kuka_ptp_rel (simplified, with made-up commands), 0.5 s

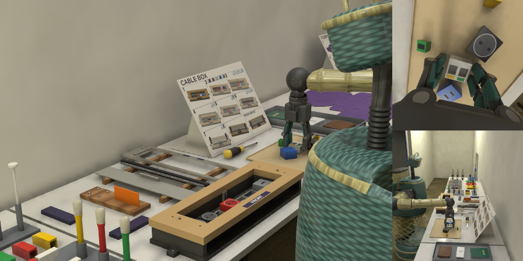R joints 126 66 57 102 104 88 -76, 702 -462 37, -1 0 -100, -95 -31 1, 59. Torso joints 365. Base. Camera -621 964 698, 77 -57 -30, -60 -80 -2

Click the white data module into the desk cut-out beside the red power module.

PTP_REL {A1 -0.08, A2 0.08, A3 0.06, A4 -0.19, A5 0.39, A6 -0.04, A7 -0.24}
GRIP(34.3)
